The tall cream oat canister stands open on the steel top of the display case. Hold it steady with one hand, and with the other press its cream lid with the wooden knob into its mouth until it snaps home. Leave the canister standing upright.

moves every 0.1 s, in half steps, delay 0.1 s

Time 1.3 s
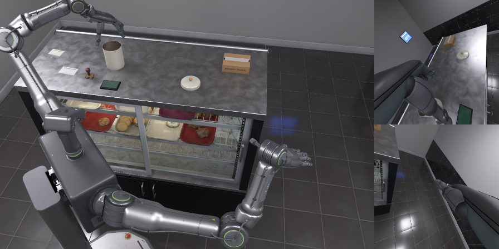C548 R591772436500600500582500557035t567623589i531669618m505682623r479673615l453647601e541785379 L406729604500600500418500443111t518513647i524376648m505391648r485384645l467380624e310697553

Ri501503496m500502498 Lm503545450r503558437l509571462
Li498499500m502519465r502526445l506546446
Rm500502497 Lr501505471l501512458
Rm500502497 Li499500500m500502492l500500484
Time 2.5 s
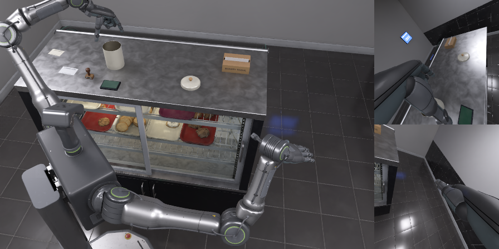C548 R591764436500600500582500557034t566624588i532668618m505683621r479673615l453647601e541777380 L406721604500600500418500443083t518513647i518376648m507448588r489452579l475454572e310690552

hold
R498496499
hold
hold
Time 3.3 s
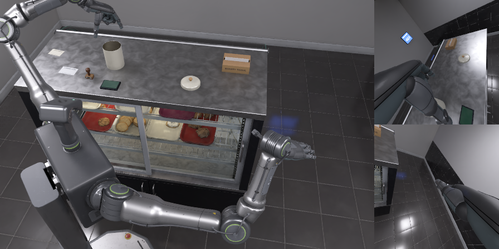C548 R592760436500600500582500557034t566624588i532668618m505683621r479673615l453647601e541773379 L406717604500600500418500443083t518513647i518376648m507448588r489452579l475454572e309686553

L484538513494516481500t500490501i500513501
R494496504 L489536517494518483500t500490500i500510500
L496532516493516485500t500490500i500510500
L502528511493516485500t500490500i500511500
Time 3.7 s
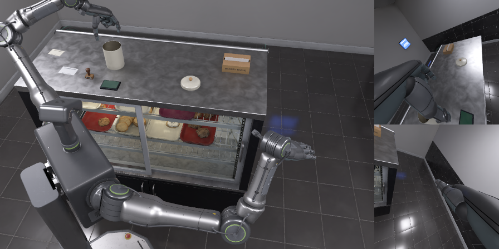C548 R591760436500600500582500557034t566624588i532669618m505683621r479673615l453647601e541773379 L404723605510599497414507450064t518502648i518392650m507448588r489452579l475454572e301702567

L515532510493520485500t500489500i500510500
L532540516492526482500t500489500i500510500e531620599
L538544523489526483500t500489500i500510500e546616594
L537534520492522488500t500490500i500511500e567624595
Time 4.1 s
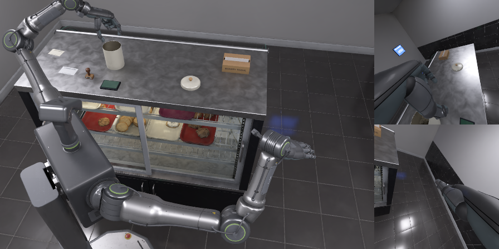C548 R591760436500600500582500557034t566624588i532668618m505683621r479673615l453647601e541773379 L408728608519598490409514460044t518489648i518405649m507448588r489452579l475454572e302722585

L529522513494514493500t500490500i500506500e579610585
L528514504497510497500t500490500i500506500
L527510502496510499500t500498500i500503500
L529508502496510499500t500492498i501513497m500500498r500500498l500499498
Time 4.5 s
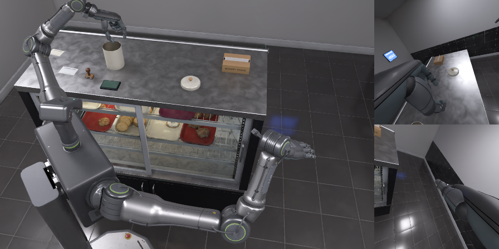C548 R591760437500600500582500557034t566624588i532669618m505683621r479673615l453647601e541773379 L416733612524596483406518470025t518475648i518416650m507448588r489452579l475454572e316743601

L528508504496510499500t500499500i500502500m500499500r499500500l500500499
L528508504496508499500t500496500m500500501
L530508507496508499500t500497500i500502500m500500501
L545510510496512500500t501485497i501514496m500500497r500499497l501499497
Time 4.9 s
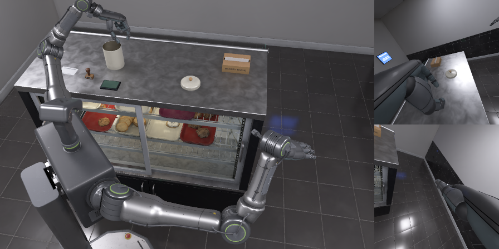C548 R591760436500600500582500557034t566624588i532669618m505683621r479673615l453647601e541773379 L420735613524595480405518474021t518472648i519419649m507448588r488452578l474454571e325749605

L566514512495514502500t499499500i499499500m500500501r501500500l501500500
L584516514492516504500m500500501r500500501
L596518512492518505500t499507502
L609524511491520507500l500500501
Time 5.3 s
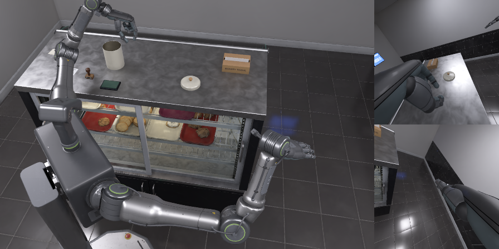C548 R591760436500600500582500557034t566624588i532669618m505683621r479673615l453647601e541773379 L431737615521594474403517481014t518467647i518422649m507448588r488452578l475454570e345758611

L623534507490522509500
L635548503490522511500i500499500
L641566499490520511500
L644580496488518510500
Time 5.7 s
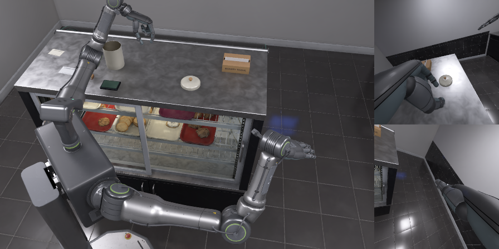C548 R591760436500600500582500557034t566624588i532669618m505683621r479673615l453647601e541773379 L451743618513593465401511493019t517471648i518419649m507448588r488452579l475454571e376763612

L641592493488518508500
L636598489489516507500
L633602485491514507500
L623600479492510505500
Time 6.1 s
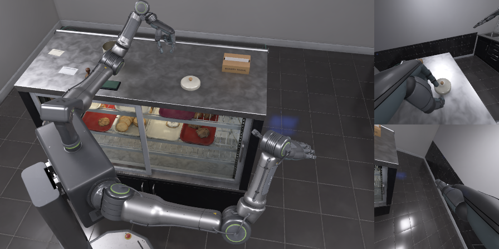C548 R592760436500600500582500557034t566624588i532669618m505683621r479673615l453647601e541773379 L480760616501590456400504505019t517471648i518419649m507448588r488452579l475454571e407769602

L611594477494508504500
L594584477495506502500
L578572480497504501500
L558556483497502501500
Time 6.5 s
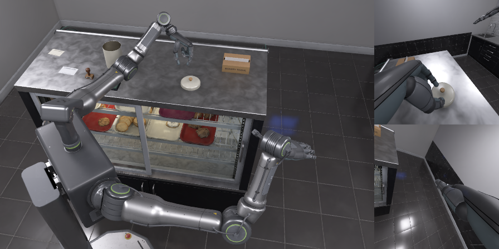C548 R592760436500600500582500557034t566624588i532669618m505683621r479673615l453647601e541773379 L498775613495587451401501511019t517470648i518419649m507448588r488452579l475454571e419769596

L539542487
L519526494
hold
hold
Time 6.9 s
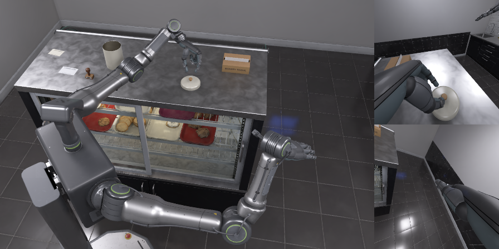C548 R592760436500600500582500557034t566624588i532668618m505683621r479673615l453647601e541773379 L507783610493586450401500513019t517470648i518419649m507448588r488452579l475454571e426768591

L494500500
hold
L494498498500500500500
hold
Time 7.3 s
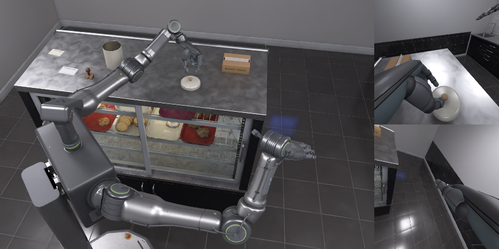C548 R592760436500600500582500557034t566624588i532668618m505683621r479673615l453647601e541773379 L507784610494587451401500512019t517470648i518419649m507448588r488452579l475454571e426768591

L493502495
L491514490
L488528485
L489538483
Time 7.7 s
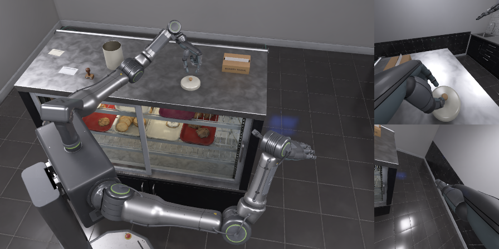C548 R592760436500600500582500557034t566624588i532669618m505683621r479673615l453647601e541773379 L507784610494587451401500512019t517470648i518419649m507448588r488452579l475454571e426769591

L490538481
L492532482
L493524485
L495516490
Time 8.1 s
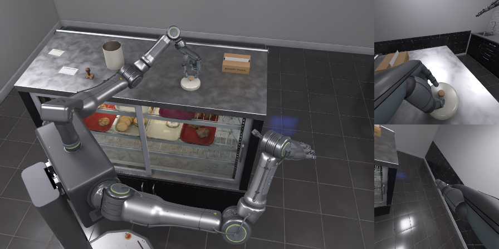C548 R592760436500600500582500557034t566624588i532669618m505683621r479673615l453647601e541773379 L506791607494587451401500512019t517470648i518419649m507448588r488452579l475454571e423779591

L495510492
hold
hold
Lt501498500i500501500
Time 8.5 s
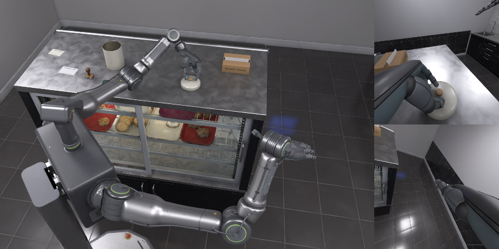C548 R592760436500600500582500557034t566624588i532668618m505683621r479673615l453647601e541773379 L506793605494587451401500512019t518470648i518419649m507448588r488452579l475454571e423782591

L496502499t500495500i500504500
Lt500494500i500505500
Lt499494500i500505500
Lt499494500i500505500
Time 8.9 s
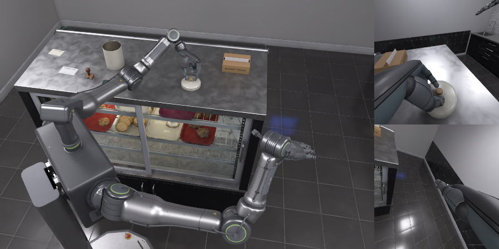C548 R592760436500600500582500557034t566624588i532668618m505683621r479673615l453647601e541773379 L506793605494587451401500512013t519466648i518423649m507448588r488452579l475454571e423782591

Lt499494500i500505500
Lt499493499i500501499
Lt499492499i500500499
Lt499493499
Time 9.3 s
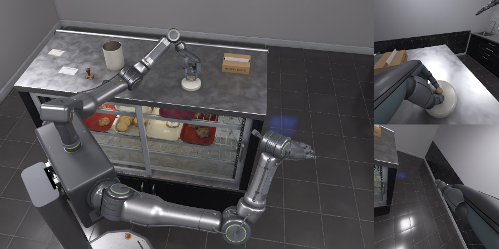C548 R592760436500600500582500557034t566624588i532668618m505683621r479673615l453647601e541773379 L506793605494587451401500512007t519462649i518425649m507448588r488452579l475454571e423782591

Lt499496498i501506499
Lt499493497i501512497m500500497r500500497l500499497
Lt499490496i502517496m500500496r500500496l501500497
Lt500488496i502514496m500500496l501499497
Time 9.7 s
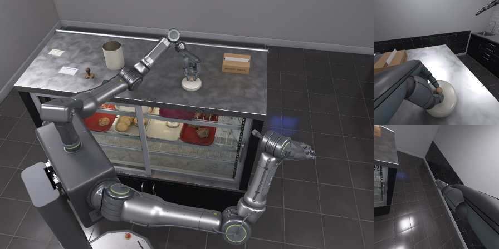C548 R592760436500600500582500557034t566624588i532669618m505683621r479673615l453647601e541773379 L506793605494587451401500512006t519460648i518426649m507448587r488452577l474453569e423782591

Lm500500496r500500497l501499497
Lm500500496r500500497l501499497
Lm500500496r500500497l500500497
Lm500500496r500499497l500500497
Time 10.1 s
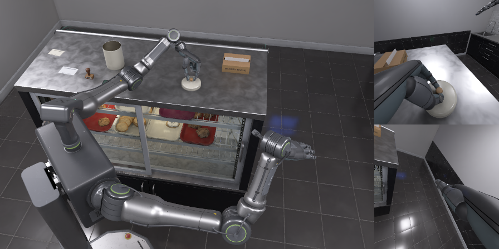C548 R592760436500600500582500557034t566624588i532668618m505683621r479673615l453647601e541773379 L506794605494587451401500512005t519460648i518427649m508448581r488452573l475452566e423782591

Lm500500496r500499497
Lr500499497l500499497
L493486506m500499497r500499497
L491468518500496500500
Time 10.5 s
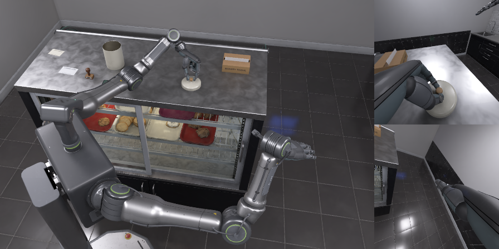C548 R592760436500600500582500557034t566624588i532669618m505683621r479673615l453647601e541773379 L506794605494587451401500512005t519460648i518427649m508448577r488451569l474452562e423782591

L479446535500492500500t500490498i501509498m500499498r500499498l500499499
L463432548501490498500t500494499i500505499r500498499
L440430559501488498500t501493498i501506498m500500501l501500500
L423430565501486498500t501492498i501508498
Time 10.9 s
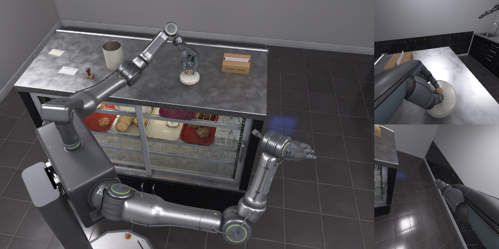C548 R592760436500600500582500557034t566624588i532668618m505683621r479673615l453647601e541773379 L502783613497587450400500507007t518461648i518426649m508447575r488449567l474451561e420773595

L409436567500484500500t501491497i501510497
L401442566498484499500t501489497i502511497m500500499
L397448564500486500500t501488497i502512497l500499500
L394452561500486500500i502513496
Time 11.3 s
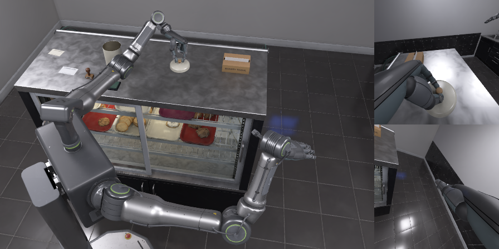C548 R591760436500600500582500557034t566624588i532669618m505683621r479673615l453647601e541773379 L488774624501587450400500498006t519460648i518426649m508447575r488449567l475451561e411770600

L393454558500486500500
L390458555500486500500i502512496
L387462552497486501500t502487496r499500499
L385466551499486502500
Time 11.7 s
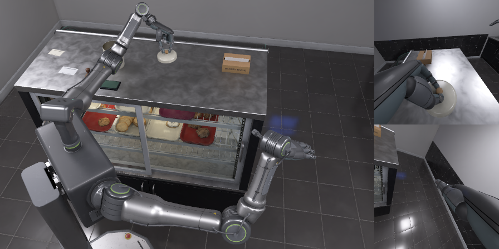C548 R592760436500600500582500557034t566624588i532668618m505683621r479673615l453647601e541773379 L467766636506587451401500488006t519461648i519427649m508447575r488449567l474450561e393766608

L384466549500484500500
L384468549500484500500
L381470545500486500500
L380472541500486500500
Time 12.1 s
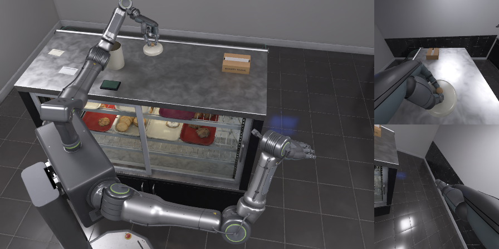C548 R591760436500600500582500557034t566624588i532668618m505683621r479673615l453647601e541773379 L450761644510587451402500480006t519460648i519427649m508447575r488449567l474450561e381764611

L380476536500486500500
L379478534500486500500
L376480531499486502500
L373484525499486502500
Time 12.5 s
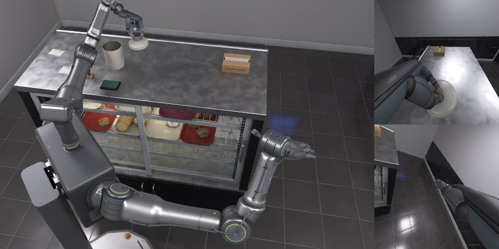C548 R591760436500600500582500557034t566624588i532668618m505683621r479673615l453647601e541773379 L429757651515587452404501471006t519460648i519427649m508447575r488449567l474450561e364761613

L372488517500486500500
L371492508500486500500
L382496497500488500500
L398500488t501490497i501509497l500500499
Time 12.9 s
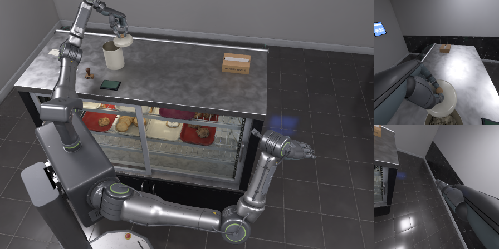C548 R591760436500600500582500557034t566624588i532669618m505683621r479673615l453647601e541773379 L407755655519587454407500463006t519460648i519427649m508447575r488449567l474450561e345759612

L424504480t501494499i500505499
L448506479t501493498m500500501r500500501l501501501
L470504483i501506499
Lt501494498i501506498m500500502r500500502l501501502
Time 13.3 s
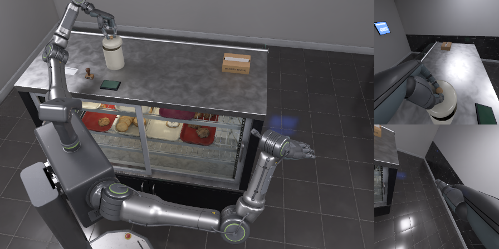C548 R591760436500600500582500557034t566624588i532668618m505683621r479673615l453647601e541773379 L393756652520587454408500461006t519460648i518425650m508447576r488449567l474451561e326757607

Lm500500502
Lr500501501
Lm500500502l501500501
hold
hold
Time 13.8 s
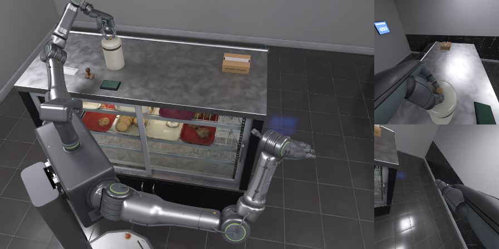C548 R591760436500600500582500557034t566624588i532668618m505683621r479673615l453647601e541773379 L393756652519587454408500461006t519461648i518426649m508447578r488450569l474451563e325756606

hold
L497496490
L495496490
hold
hold
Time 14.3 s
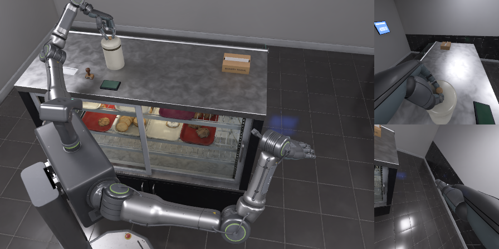C548 R591760436500600500582500557034t566624588i532669618m505683621r479673615l453647601e541773379 L392756652519587454408500461006t519461648i518426649m508447578r488450569l474451563e324756606

hold
hold
L498504493
L499510491
L497514490
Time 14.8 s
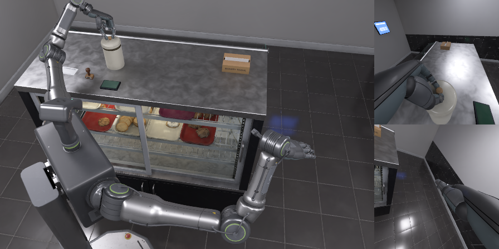C548 R591760436500600500582500557034t566624588i532668618m505683621r479673615l453647601e541773379 L392756651519587454408500461006t519461648i518426649m508447578r488450569l474451563e324756606

L496516492
L498516495
L500514496
L500512496
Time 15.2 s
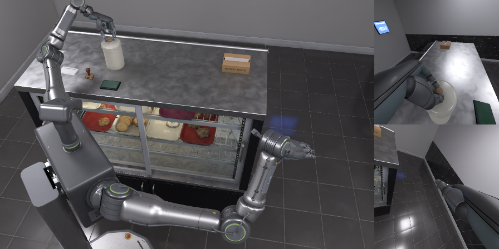C548 R591760436500600500582500557034t566624588i532669618m505683621r479673615l453647601e541773379 L392759651519587454408500461006t519461648i518426649m508447578r488450569l474451563e321757605

L500510496
L498508495
L498506495
hold
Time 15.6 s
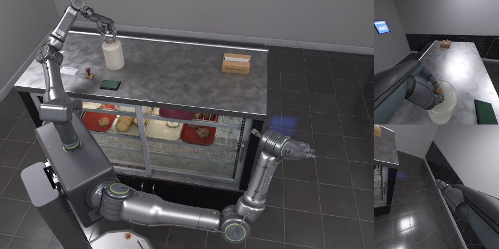C548 R591760436500600500582500557034t566624588i532669618m505683621r479673615l453647601e541773379 L392762651519587454408500461006t519461648i518426649m508447578r488450569l474451563e320757605

hold
hold
Lt500496499i501505499
Lt500499500i500502500
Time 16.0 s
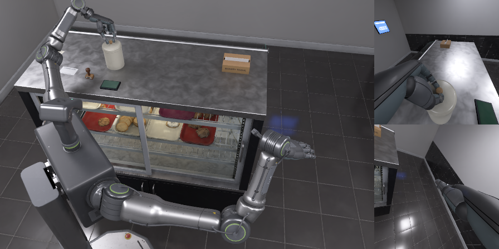C548 R591760436500600500582500557034t566624588i532668618m505683621r479673615l453647601e541773379 L392762651519587454408500461006t519461648i518426649m508447578r488450569l474451563e320757605

Lt500501500i500499500
hold
Lt500501500i500499500
Lt500501500i500499500
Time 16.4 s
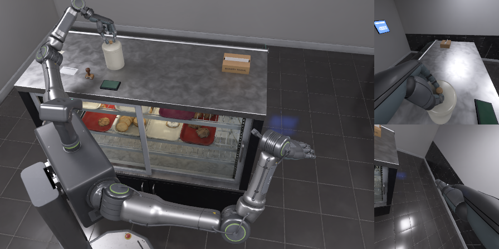C548 R591760436500600500582500557034t566624588i532668618m505683621r479673615l453647601e541773379 L392762651519587454408500461008t519462648i518424649m508447579r488450569l474451563e320757605

Lt500503500i500497500
Lt500508500i500493500m500500502r500500502l500501502
Lt499508500m500499504r500500504
Lt499506500i499496500m499499504r500500504
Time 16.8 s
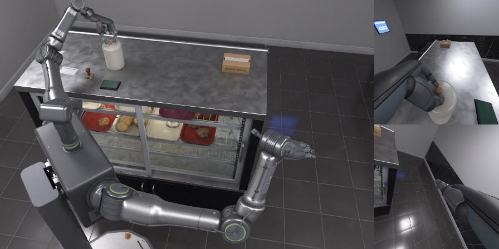C548 R591760436500600500582500557034t566624588i532669618m505683621r479673615l453647601e541773379 L392762651519587454408500461016t519467648i518419649m508447580r488450570l474452564e320757605

Li499500500m499500503r500500504l500500502
Lm500500503
L498496495t499501500i500501500r500500502l500500502
L496486499t499505500i500497500m500500503r500500502l500500502
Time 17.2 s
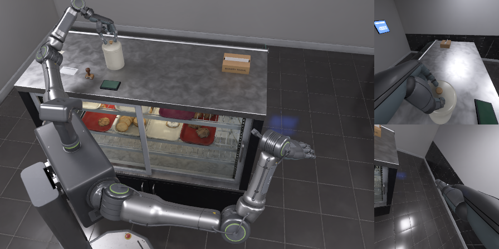C548 R591760436500600500582500557034t566624588i532669618m505683621r479673615l453647601e541773379 L392762651519587454408500461021t518471648i518417649m508447584r488451575l474452566e320758605

L495474502t500508500i500493500r500500502
L493460508t500510500i500490500l501500502
L490448511498500499500t500511500i500489500m500501501r500501501
L484448513493496495500t500511500i500489500m500501501r500501501
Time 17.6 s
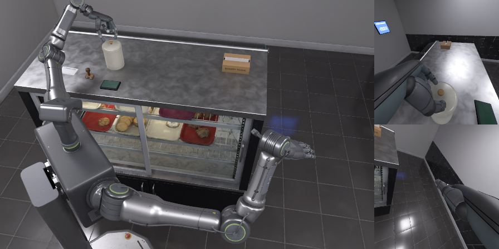C548 R591760436500600500582500557034t566624588i532668618m505683621r479673615l453647601e541773379 L391758653520586454408500461034t518480648i518408650m507447586r488451577l474452569e323757606

L478454513485490488500t500511500i500489500m500501502r500501501l500501501
L467466515475484482500t500511500i500489500r500501501
L458476521465480479500t500511500i500489500
L459496525460478476500t500511500i500490500l501500501
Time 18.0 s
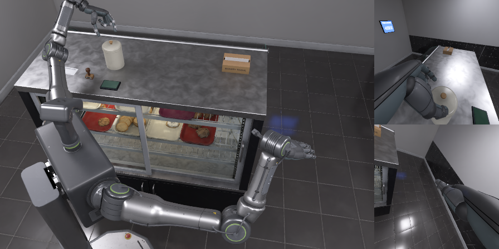C548 R592760436500600500582500557034t566624588i532669618m505683621r479673615l453647601e541773379 L388750656529579446411503455055t518494648i518394650m507448588r488452578l474453570e327754607

L466518528457480478500
L477542528460484481500l501500501
L489558524466488483500
L496556516474492488500
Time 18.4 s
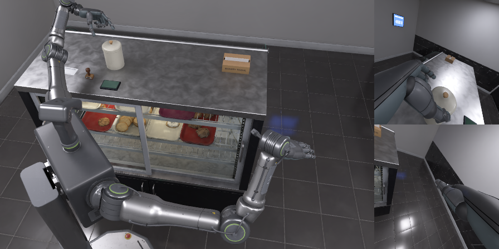C548 R591760436500600500582500557034t566624588i532669618m505683621r479673615l453647601e541773379 L383754661547557432417501444068t518503648i518386650m507448588r488452579l475453571e327758607

L499546508484496492500
L500524500
hold
L498500493
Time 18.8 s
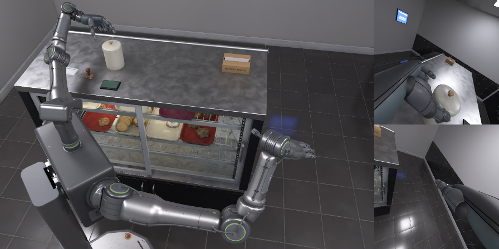C548 R591760436500600500582500557034t566624588i532668618m505683621r479673615l453647601e541773379 L383760663550550429418500442068t518503648i518386650m507448588r488452579l475453571e328761608

hold
hold
hold
hold
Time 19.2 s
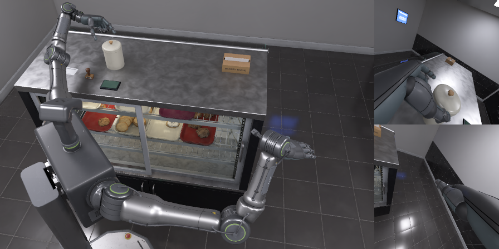C548 R591760436500600500582500557034t566624588i532669618m505683621r479673615l453647601e541773379 L383760663550550429418500442068t518503648i518386650m507448588r488452579l475453571e328761608

L500498494
L503496492
hold
hold
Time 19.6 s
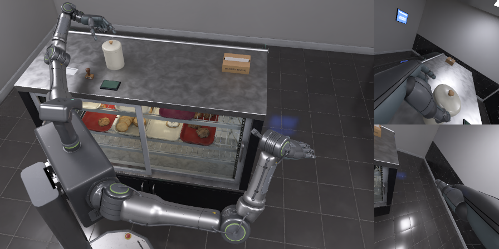C548 R591760436500600500582500557034t566624588i532668618m505683621r479673615l453647601e541773379 L383760663550550429418500442068t518503648i518386650m507448588r488452579l475453571e328761608

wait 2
Lt500502500i500497499m500500501
Lt500511498i502486495m499498513r500500507l500501501
Lt499524492i504474487m497470538r498488533l500500520
Lt500531484i506466480m497429541r494447554l496477547
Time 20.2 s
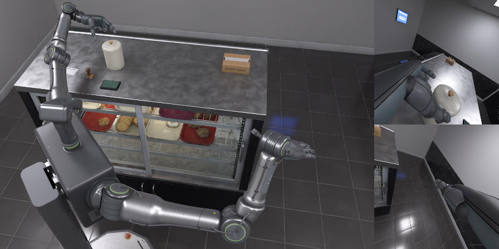C548 R591760436500600500582500557034t566624588i532669618m505683621r479673615l453647601e541773379 L384760663550550429418500442074t518507648i518381648m507448592r488453580l475454571e328762608

Lt503529480i505473481m498408522r495402536l491426545
Lt500517484i503486488m500433501r499414511l488403509
Lt500507492r502446488l490427483
Lt499502497m501487495r502481490l499469480
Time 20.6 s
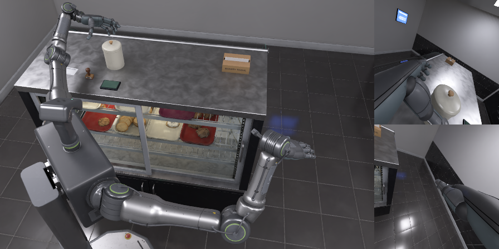C548 R591760436500600500582500557034t566624588i532669618m505683621r479673615l453647601e541773379 L384760663550550429418500442114t519542628i524347627m504358631r483365632l466385623e328762608

Lr501491495l501490490
L498512493t500496503i501503504m500500503r500503504l504504504
L501536492t500493506i501507507m500507507r500508509l503509509
L505558487t500490509i500510509m500511509r500512511l502511511
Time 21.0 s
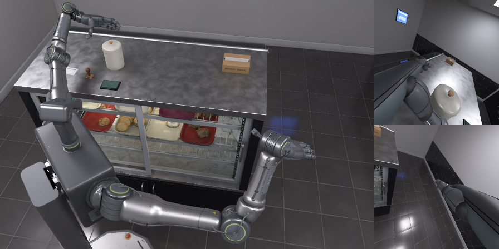C548 R591760436500600500582500557034t566624588i532668618m505683621r479673615l453647601e541773379 L384761663550550429418500442114t518543626i525347626m505347628r485346623l465355604e328762608

L510564478t500489509i500511509m500511509r500511509l500505504
L513564471t500488509i500511509m500511509r500511508l500504503
L518562464t500491506i500511508m500507505r500506504
L523558455t500494503i500505503m500505503r500505503
